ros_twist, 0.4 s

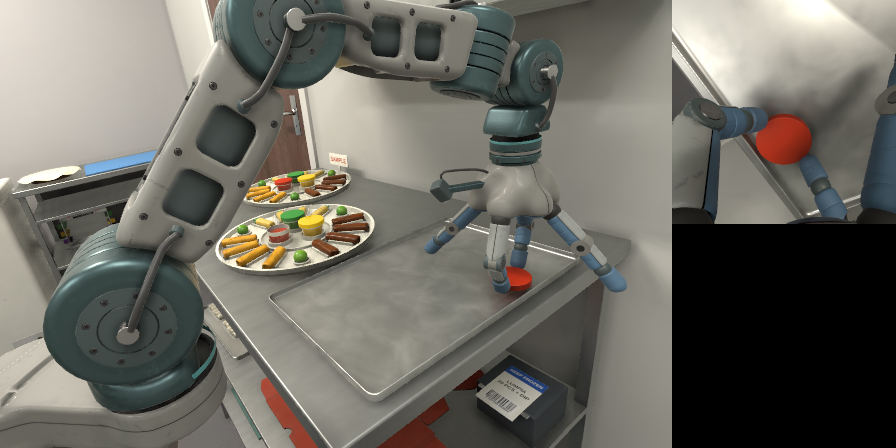R 628 -194 28, 0 0 -100, 96 28 0, 50, tips 0 -34 157, 121 0 141, 0 35 157, -121 0 141. Base. Camera 187 -472 320, 48 80 -37, 82 -56 -14

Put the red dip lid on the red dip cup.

twist: {linear: {x: -0.143, y: 0.155, z: 0.051}, angular: {x: 0.00, y: 0.01, z: 0.58}}
gripper: {position: 0.048}
thumb: {thumb_x: 0.000, thumb_y: 0.000, thumb_z: 0.000}
index: {index_x: 0.003, index_y: 0.000, index_z: -0.003}
middle: {middle_x: 0.000, middle_y: 0.000, middle_z: 0.000}
ring: {ring_x: 0.000, ring_y: 0.000, ring_z: 0.000}
cmd_vel: {linear: {x: 0.000, y: 0.000}, angular: {z: 0.000}}
